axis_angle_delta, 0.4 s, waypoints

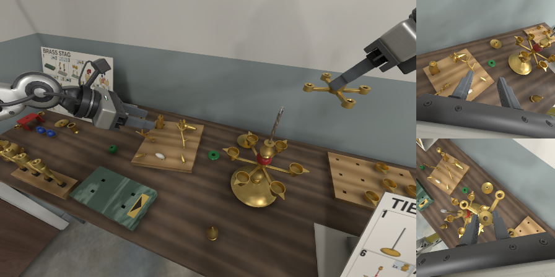R 485 -214 364, 36 35 -87, 70 -71 0, 27. L 458 229 238, 49 -59 -65, -77 -64 0, 50. Base. Head 8 45. Camera 121 11 528, 70 10 -71, 14 -99 0

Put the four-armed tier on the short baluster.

right position: -6.3 7.6 2.5; rotation: 0.02 0.00 1.00 15.5; gripper: 1.7
left position: 0.0 0.0 0.0
base: 0.0 0.0 0.0
